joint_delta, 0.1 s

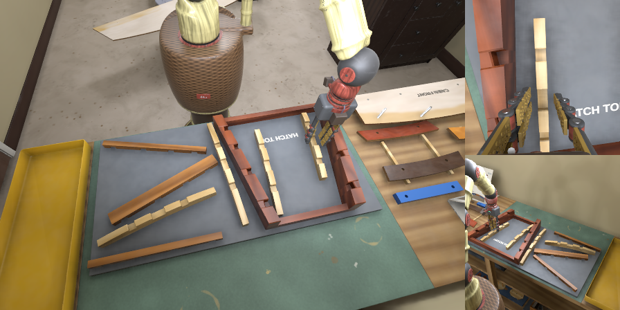R joints -39 29 24 84 0 44 35, 523 394 67, -1 -1 -100, 6 -100 1, 38. Torso joints 245. Base. Camera 942 99 684, -51 2 -86, 4 100 1

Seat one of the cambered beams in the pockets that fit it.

R501511510500503476497470 B500500500
